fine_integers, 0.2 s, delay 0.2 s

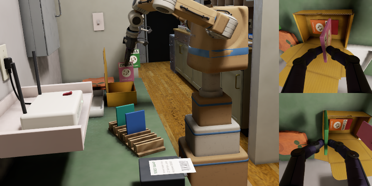R 418 -132 250, 27 14 -95, -4 99 13, 4, tips 0 -10 147, 0 11 147. L 464 66 214, 25 -29 -93, 2 96 -29, 3, tips 0 9 147, 0 -11 148. Base. Camera 493 1617 484, -5 -96 -27, -100 7 -6
41811,-13217,24972,-233,28557,1994,374,0,-975,14695,0,1059,14719,46385,6569,21397,-313,28619,-4284,339,0,924,14714,0,-1074,14809,0,0,0

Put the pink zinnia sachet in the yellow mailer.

41771,-13236,24998,-238,28561,1983,0,0,-234,14361,0,30,14335,49818,474,16270,-894,28169,-6872,0,0,173,14455,0,47,14379,0,-3,-2
